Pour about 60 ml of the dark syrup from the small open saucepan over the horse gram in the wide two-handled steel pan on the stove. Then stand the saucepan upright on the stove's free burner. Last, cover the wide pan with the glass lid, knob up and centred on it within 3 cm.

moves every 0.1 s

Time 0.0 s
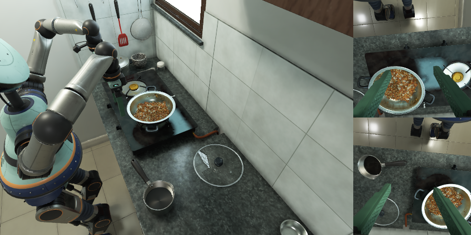C545 R442644411500600501453499588080e421601344 L409653477500600501454499589080e345606504

hold
R500502500 L500502500
R500508500e500508500 L500508500e500508500
R500515500e500516500 L500515500e500516500
R500522500e500521500 L500522500e500521500
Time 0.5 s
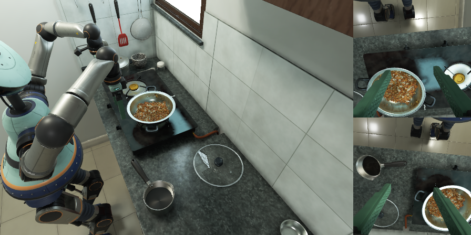C545 R442649411500600501453499588080e422604344 L409658477500600501454499589080e345610504

R500526500e501522499 L500526500e500522502
R500524500e501521499 L500524501e500522501
R500521500e501521500 L500521500e500521501
R500519500e500521500 L500520500e500520500
R500519500e500520500 L500520500e500520500
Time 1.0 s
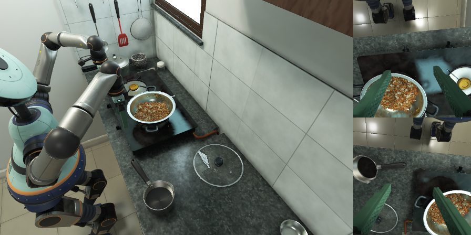C545 R442662411500600501453499588080e422616343 L409671477500600501454499589080e345622505

R500519500e500519500 L500519500e500520500
R500520500e500520500 L500520500e500520500
R500520500e500520500 L500519500e500519499
R500516500e499519501 L500515500e500518498
R500509500e498514502 L500508500e500514498
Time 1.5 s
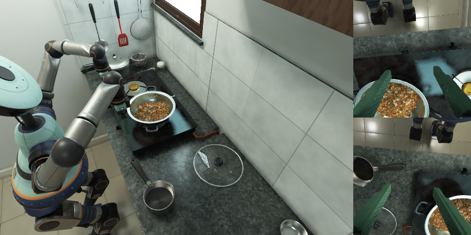C545 R442672411500600501453499589080e422627343 L409681477500600501454500589080e345632505

hold
hold
R500500500
hold
hold
R502500497500503500486 L502502495499498500474
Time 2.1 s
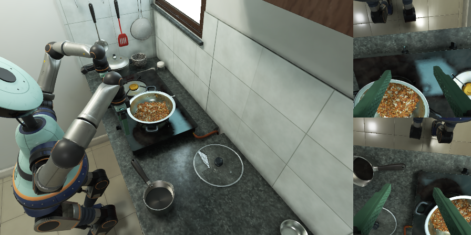C545 R442672410500600500454499589080e421628344 L409681477500600500453500588080e345634504

R504500493501506500500 L505503489497495501500
R507500489501509501500e504505490 L509504482495491501500
R510501485501513501500e507508487 L512504476493488502500
R513501482501516501500 L515505471492486502500
R514500480501518501500 L516506467491484502500
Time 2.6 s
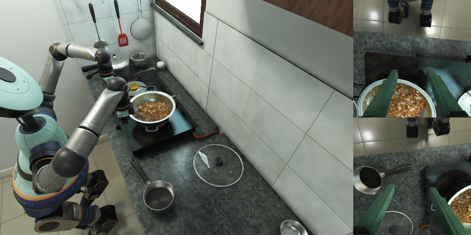C545 R447672403498600503476497597066e423631338 L416683464499599489436508576054e351633501

R514499479501518501500e504510483 L516507466490484502500e515500489
R514500479502519501500e505512483 L517506466490484501500e513500489
R514501479502518501500 L518506467491484501500e513501490
R514499479501519501500 L518506466490483502500e514502491
R515499479501519501500e503510486 L517506466490483502500e513502491
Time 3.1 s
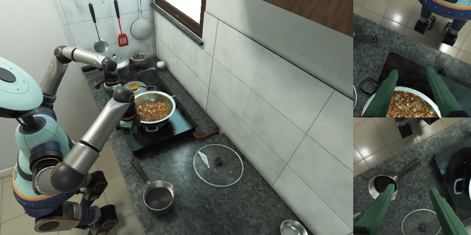C545 R455671391498600506512494599066e424635329 L425687446502596471415517550054e359634495

R515500479501518501500e505513486 L517507467490483502500e512502491
R515501478501518501500 L518508467490484502500e511502491
R514500479501519500500 L518508467490484501500
R514499479501519500500 L518509467490483501500
R515500479501518501500e503511489 L518510467490483502500
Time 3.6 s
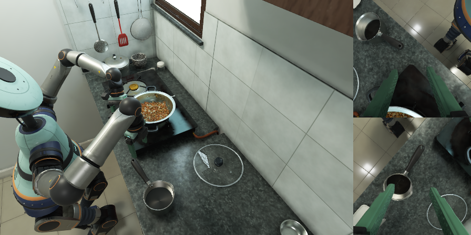C545 R463671380499600510545492589066e425640322 L435691427511589456404520518054e366635489

R515500479502518501500 L519510467491484502500
R515501479502519501500 L519511467491484502500
R514500479502519501500 L518511468490483501500
R515500479502518501500 L518512468490483501500e509502485
R515501479503518501500e501511491 L519513468490484502500e510502482
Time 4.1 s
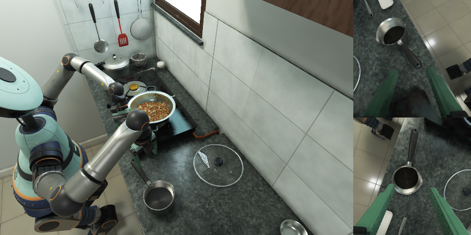C545 R472671368501599514574490567066e425645317 L446698409523581446403517483054e373637482

R515502479504518500500e502513489 L519513468491484502500
R516502479505518500500 L519513469491483501500
R515502479505518501500 L519514469490483501500
R516503479506517501500 L519514468490483502500
R516503480507517500500e500514489 L518513469491484502500
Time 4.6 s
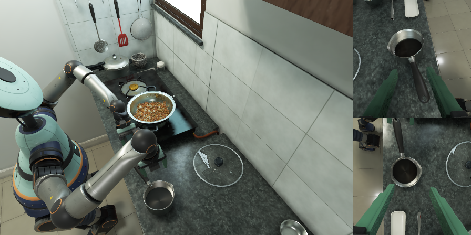C545 R481673357505597524592486537066e426651311 L457705392538572442413507452054e379639470

R516503479507517499500e500515488 L517512472492485501500
R516504479508517499500 L515511476492487501500
R516504480509516500500 L511508483494490501500
R516504481509516500500 L507506489496493500500
R516504481509516499500 L504503494
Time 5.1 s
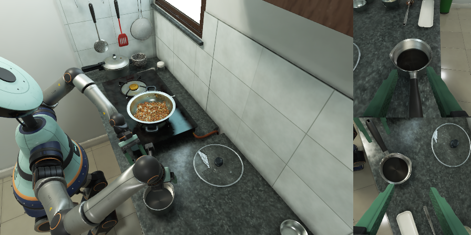C545 R490675346515592536598483504066e425658305 L463710382549565442423500436054e383641458

R516504480509516499500 L501501498
R517504480509516499500
R517504479509516498500
R516504479509516499500
R516504479510516499500
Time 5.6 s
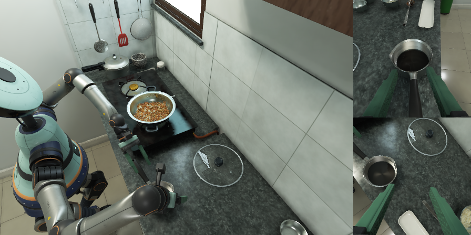C545 R499677334529584546594484471066e423665300 L463710382549565442423500436054e383642457

R517504479510516499500
R517504479510516499500e500514495
R517504479509516499500
R517504478509516499500
R517503478509516499500
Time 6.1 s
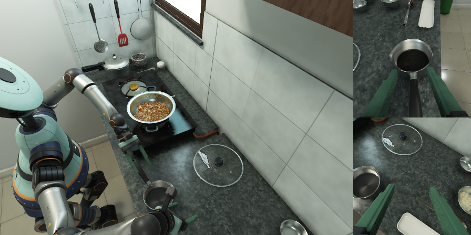C545 R508679323544575550581491442066e422672297 L463710382549565442423500436054e383642457

R517504478509516499500
R516504481509515499500
R513503483507512499500
R509502487505509499500
R506502491504507499500
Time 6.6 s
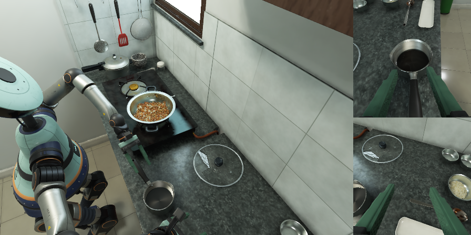C545 R515681314556567548565500424066e421675295 L463710382549565442423500436054e383642457

R504501496
hold
hold
hold
hold
Le502502503
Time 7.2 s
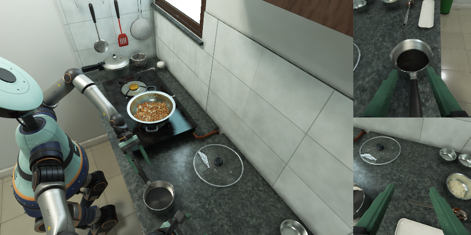C545 R516681313557567548564500423066e421676295 L463710382549565442423500436054e383642457

Le504505507
Le505507510
L500500500e506508510
Le506508510
Le506510511
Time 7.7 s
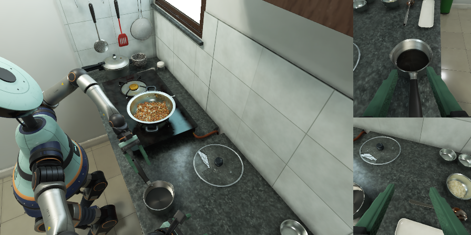C545 R516681313557567548564500423066e420676295 L463710382549565442423500436054e385645462

Le506512512
Le507513512
Le508515512
Le508517513
L500500500e508520513
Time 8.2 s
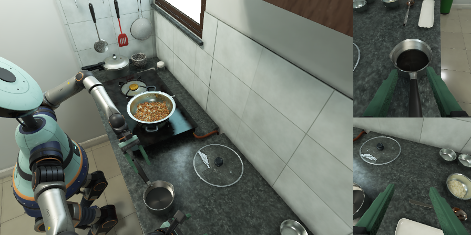C545 R516681313557567548564500423066e420676295 L463710382549565442424500436054e389653469

Le508522512
Le509527512
Le509530511
Le509533508
Le507533506
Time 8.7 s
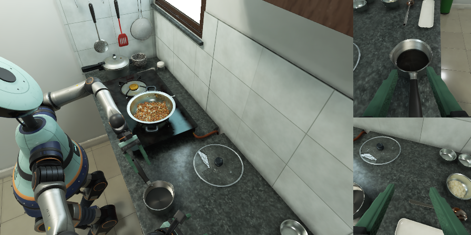C545 R516681313557567548564500423066e420676295 L463710382549565442424500436054e393668475

L501502500e506532503
L502509499501500501500e505522497
L503520497502501502500
L504533496504501503500
L505541496504500503500
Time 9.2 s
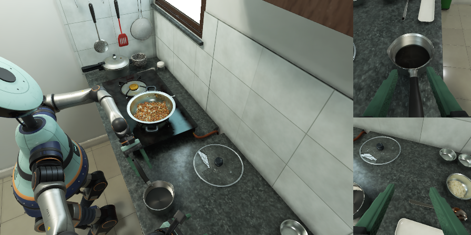C545 R516681313557567548564500423066e420676295 L464718381546569444423500436054e396680473

L504543496503500503500
L503540498502500502500
L501531499
L500521500
L500510500
